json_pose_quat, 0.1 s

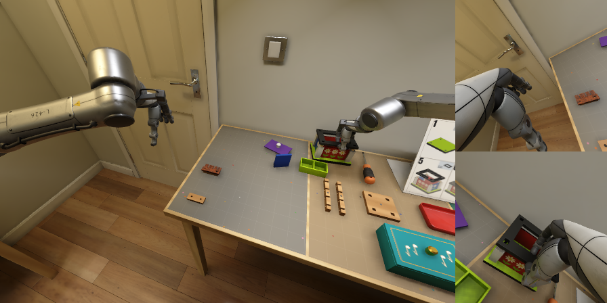R 754 -409 90, 0 0 -100, 99 -16 0, 7, tips 17 35 122, 18 69 123, 7 48 68, -11 46 60. L 604 240 239, 0 0 -100, -100 0 0, 104, tips 9 10 133, 25 -112 135, 7 -113 135, -11 -113 131. Camera 140 5 565, 75 5 -66, 7 -100 0
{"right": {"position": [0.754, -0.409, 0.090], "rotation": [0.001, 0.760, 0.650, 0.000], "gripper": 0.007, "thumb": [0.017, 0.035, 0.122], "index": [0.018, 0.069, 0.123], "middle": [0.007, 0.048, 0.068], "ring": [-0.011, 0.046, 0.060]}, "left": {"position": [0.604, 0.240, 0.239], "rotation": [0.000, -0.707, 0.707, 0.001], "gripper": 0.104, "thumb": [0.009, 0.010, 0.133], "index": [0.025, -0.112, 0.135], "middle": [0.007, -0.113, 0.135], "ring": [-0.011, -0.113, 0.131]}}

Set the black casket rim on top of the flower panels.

{"right": {"position": [0.753, -0.409, 0.089], "gripper": 0.000, "thumb": [0.018, 0.049, 0.117], "index": [0.021, 0.055, 0.117], "ring": [-0.012, 0.046, 0.060]}}
